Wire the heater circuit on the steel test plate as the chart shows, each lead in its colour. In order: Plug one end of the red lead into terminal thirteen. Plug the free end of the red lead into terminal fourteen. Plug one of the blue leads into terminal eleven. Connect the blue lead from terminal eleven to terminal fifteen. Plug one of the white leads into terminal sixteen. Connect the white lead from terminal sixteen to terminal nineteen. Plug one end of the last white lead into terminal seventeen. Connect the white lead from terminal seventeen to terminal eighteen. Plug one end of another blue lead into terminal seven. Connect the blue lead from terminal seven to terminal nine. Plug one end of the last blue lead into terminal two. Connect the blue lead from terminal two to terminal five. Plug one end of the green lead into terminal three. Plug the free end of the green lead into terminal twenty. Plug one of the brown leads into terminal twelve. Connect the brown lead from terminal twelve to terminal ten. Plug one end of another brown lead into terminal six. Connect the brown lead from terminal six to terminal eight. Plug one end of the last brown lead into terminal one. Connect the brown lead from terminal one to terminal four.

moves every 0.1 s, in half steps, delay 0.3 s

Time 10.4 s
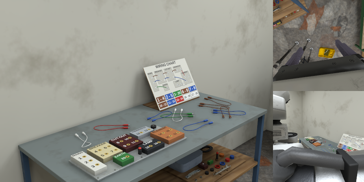C518 R769647716501600499583500556110e776607627

hold
R500496500
R500484500e500484500
R500468500e500466500
R500454500e500454500
R500446500e498452502
R500450500e498456502
R500458500e500460500
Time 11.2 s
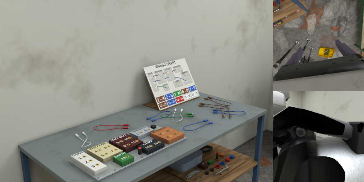C518 R769641716501600499583500556110e776601627

R500458500e500460500
R500460500e500460500
R500462500e500462500
R500464500e500462500
R500464500e500462500
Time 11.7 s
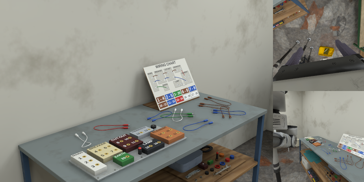C518 R769629716501600500583500556110e776589627

R500472500e502466498
R500486500e504476498
Re502492498
R500500500
hold
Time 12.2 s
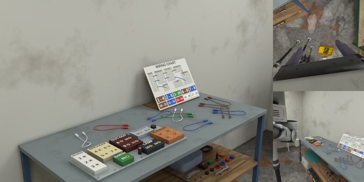C518 R769621716501600499583500556110e776580627

hold
R484498500500500500460
R464498499500500500460
R442498499500500500460
R432498499500500500460e494488506
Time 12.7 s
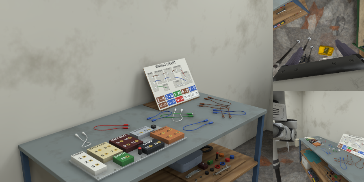C518 R768621716501600499583500556110e776580627

R440498499500500500460
R456498499500500500460
R476500500500500502463
hold
hold
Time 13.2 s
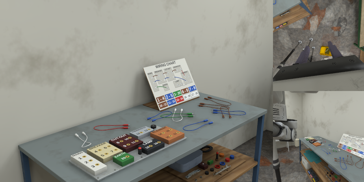C518 R754621716501600500583499556048e775578629

hold
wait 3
Re506520506
hold
R500500500
hold
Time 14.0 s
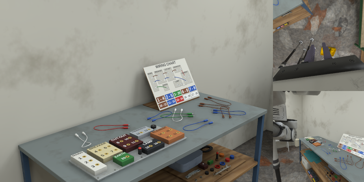C518 R753621715500600499583500556026e775580629

hold
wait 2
B501501500
B503505501
B505509502
B507513502
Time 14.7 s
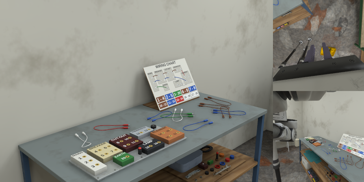C518 R753621715500600499583500556026e776581629

B509517503
B511521504
B513524505
B515527505
B517530505
